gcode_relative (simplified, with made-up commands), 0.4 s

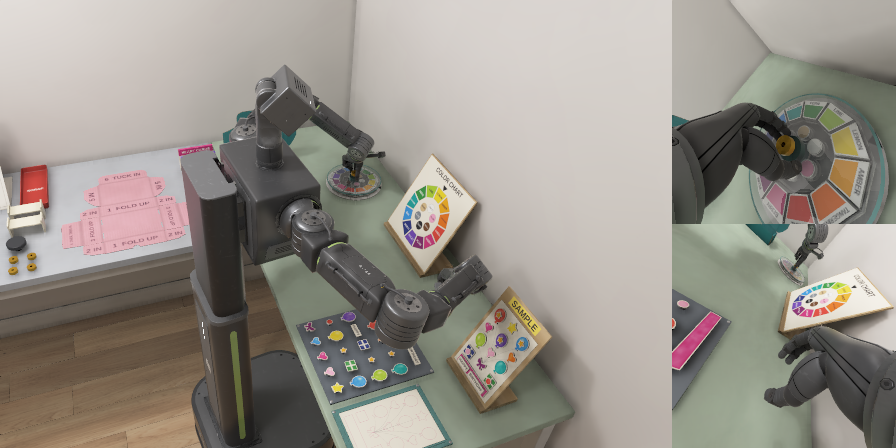R 418 -323 117, 0 0 -100, 35 94 0, 45, tips 12 11 105, 20 68 105, 5 68 105, -8 34 55, -18 33 50. L 524 368 43, 0 -2 -100, -26 -97 2, 35, tips 13 -16 104, 20 -63 105, 5 -63 105, -9 -34 55, -18 -33 50. Base. Camera -395 -1153 1265, 38 67 -64, 89 -45 5

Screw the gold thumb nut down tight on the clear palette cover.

T1 G91 G1 X0.4 Y-0.9 Z-0.5 A0.0 B0.0 C0.0 S44.5
T2 G91 G1 X-1.2 Y2.9 Z4.7 A1.3 B0.1 C18.3 S35.0
